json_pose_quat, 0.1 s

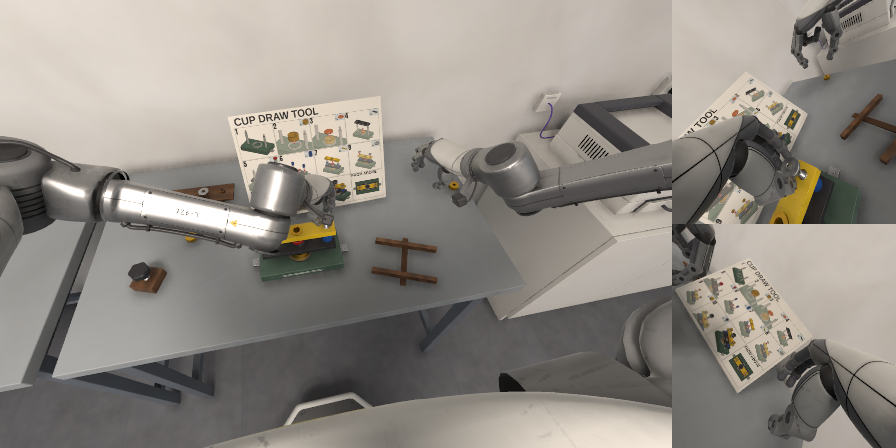R 607 -346 1042, 36 -7 -93, 87 40 31, 48, tips 13 18 134, 26 83 136, 7 83 135, -11 44 71. L 553 -66 1014, 5 -1 -100, -82 57 -4, 21, tips 16 -35 134, 25 -76 135, 6 -69 135, -11 -47 60. Base. Camera 128 -17 1554, 59 -12 -80, -20 -98 0
{"right": {"position": [0.607, -0.346, 1.042], "rotation": [0.173, 0.545, 0.817, 0.071], "gripper": 0.048, "thumb": [0.013, 0.018, 0.134], "index": [0.026, 0.083, 0.136], "middle": [0.007, 0.083, 0.135], "ring": [-0.011, 0.044, 0.071]}, "left": {"position": [0.553, -0.066, 1.014], "rotation": [0.018, -0.463, 0.886, -0.015], "gripper": 0.021, "thumb": [0.016, -0.035, 0.134], "index": [0.025, -0.076, 0.135], "middle": [0.006, -0.069, 0.135], "ring": [-0.011, -0.047, 0.060]}, "base": [0.000, 0.000, 0.000]}

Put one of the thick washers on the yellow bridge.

{"right": {"position": [0.608, -0.346, 1.042], "thumb": [0.013, 0.019, 0.134]}, "left": {"position": [0.553, -0.066, 0.999], "rotation": [0.020, -0.462, 0.886, -0.017], "gripper": 0.006, "thumb": [0.014, -0.047, 0.130], "index": [0.024, -0.065, 0.133], "middle": [0.007, -0.068, 0.134]}}
